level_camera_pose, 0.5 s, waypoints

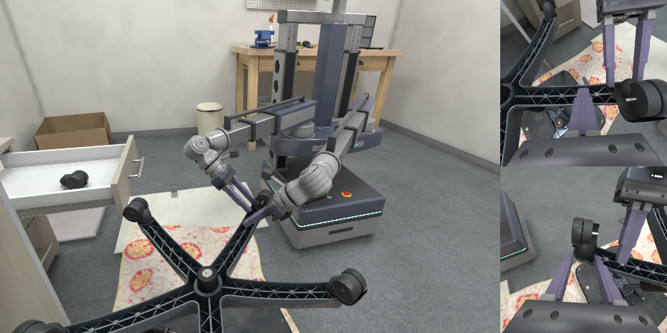R 9 466 652, 68 70 -21, -28 -1 -96, 40. L 4 472 571, -65 72 23, 34 0 94, 0. Camera 956, 1 45 89, 100 -2 0
R502616413568570479472499404040 L501618393435572523534500594000

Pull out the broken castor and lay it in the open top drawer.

R505617413568570481473500404001 L502619394438575522534501594000
